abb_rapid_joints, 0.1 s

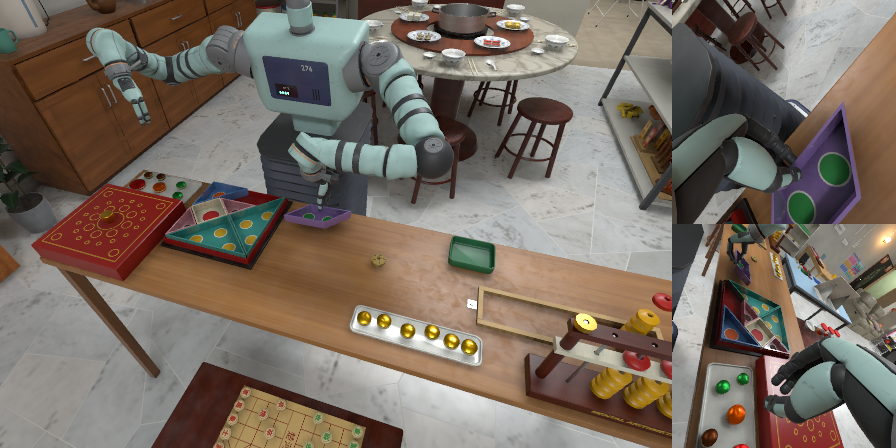R joints -13 62 52 127 -113 115 113, 298 -403 221, -1 0 -100, 63 77 -1, 12, tips 13 27 104, 18 52 105, 3 52 105. L joints 69 51 -73 129 121 -107 -59, 314 132 50, 32 -2 -95, 94 -6 32, 0, tips 13 -33 104, 17 -45 105, 3 -44 105. Torso joints 198. Base. Camera 1030 419 727, -68 -23 -70, -32 95 -1
T_ROB_R: MoveAbsJ [-13.2,62.2,52.1,127.4,-112.8,115.2,112.9], vmax, fine, tool0;
T_ROB_R: g_MoveTo 11.9;
T_ROB_R: Set_thumb [12.6,27.1,104.2];
T_ROB_R: Set_index [17.7,51.6,105.4];
T_ROB_R: Set_middle [3.1,51.5,105.2];
T_ROB_L: MoveAbsJ [68.9,51.5,-72.7,128.5,121.0,-107.3,-59.2], vmax, fine, tool0;
T_ROB_L: g_MoveTo 0.0;
T_ROB_L: Set_thumb [12.7,-32.6,104.2];
T_ROB_L: Set_index [17.5,-45.2,104.7];
T_ROB_L: Set_middle [2.8,-43.9,105.1];
Set_torso [197.7];
Set_base [0.0,0.0,0.0];

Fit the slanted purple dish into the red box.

T_ROB_R: g_MoveTo 12.1;
T_ROB_R: Set_thumb [12.6,27.4,104.3];
T_ROB_R: Set_index [17.7,51.4,105.4];
T_ROB_R: Set_middle [3.1,50.9,105.1];
T_ROB_L: MoveAbsJ [74.4,51.9,-72.1,130.1,126.9,-107.5,-56.5], vmax, fine, tool0;
T_ROB_L: g_MoveTo 0.4;
T_ROB_L: Set_thumb [13.4,-43.5,100.4];
T_ROB_L: Set_index [17.2,-40.2,103.0];
T_ROB_L: Set_middle [3.3,-40.4,103.6];
Set_base [0.1,-0.1,0.0];
